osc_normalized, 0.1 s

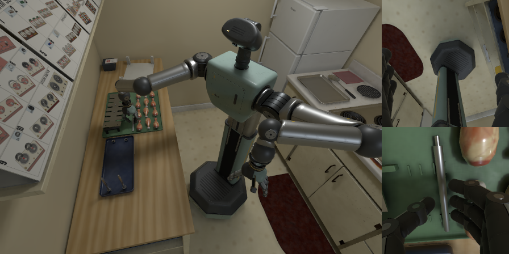R 419 -586 44, -2 1 -100, -85 52 2, 18, tips 0 -23 145, 23 13 147, 0 13 147, -23 13 147. L 354 340 331, 0 0 -100, 48 -88 -1, 126, tips 0 76 145, 23 -74 147, 0 -74 147, -23 -74 147. Base. Camera 800 462 1106, -46 -49 -74, -74 67 1

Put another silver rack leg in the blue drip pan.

[-0.001, 0.000, -0.031, 0.000, 0.000, 0.000, 0.72, 0.000, 0.000, 0.000, 0.000, 0.000, 0.000, 0.000, 0.000, 0.000, 0.000, 0.000, 0.000, 0.000, 0.000, 0.000, 0.000, 0.000, 0.000, -1.00, 0.000, 0.000, 0.000, 0.000, 0.000, 0.000, 0.000, 0.000, 0.000, 0.000, 0.000, 0.000, 0.000, 0.000, 0.000]
